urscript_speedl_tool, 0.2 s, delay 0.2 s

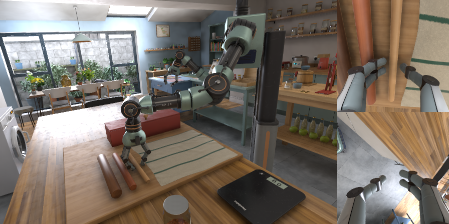R -10 255 1484, -41 90 11, -88 -43 22, 28, tips 0 -23 145, 12 22 146, -12 22 146. L -152 423 646, -3 100 -2, 87 3 49, 28, tips 0 24 146, 12 -22 147, -12 -22 147. Base. Camera 463, -2 31 95, 100 6 0

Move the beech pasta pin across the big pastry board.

speedl(in_tool([-0.002, -0.001, -0.001, 0.00, 0.00, 0.00]), a=5) # right
rq_move(199) # right
set_thumb([0.000, 0.000, 0.000]) # right
set_index([0.000, 0.000, 0.000]) # right
set_middle([0.000, 0.000, 0.000]) # right
speedl(in_tool([0.002, 0.001, -0.017, 0.00, 0.00, 0.00]), a=5) # left
rq_move(198) # left
set_thumb([0.000, 0.000, 0.000]) # left
set_index([0.000, 0.000, 0.000]) # left
set_middle([0.000, 0.000, 0.000]) # left
set_base([0.000, 0.000, 0.00])
